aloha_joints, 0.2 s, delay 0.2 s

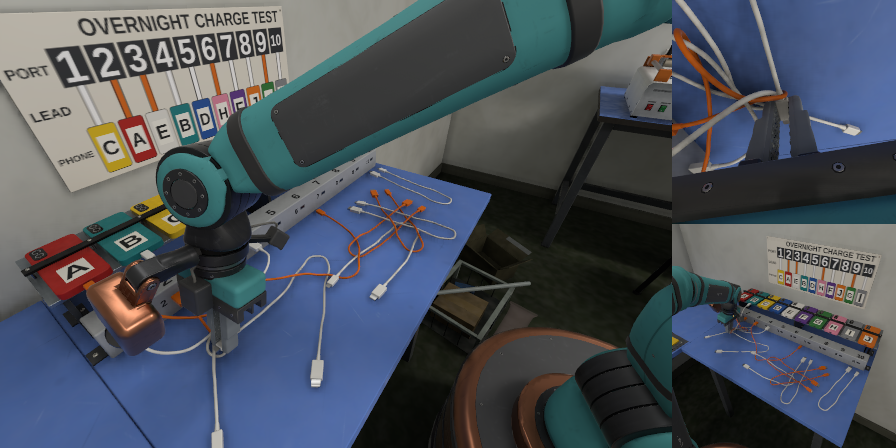R joints 5 6 113 15 57 -73, 696 -4 35, 11 21 -97, -87 49 1, 11. Camera 526 227 403, 4 -80 -59, -100 -4 -2
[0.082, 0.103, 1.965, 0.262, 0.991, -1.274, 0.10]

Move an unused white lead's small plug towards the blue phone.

[0.046, 0.057, 1.923, 0.202, 1.050, -1.053, 0.00]
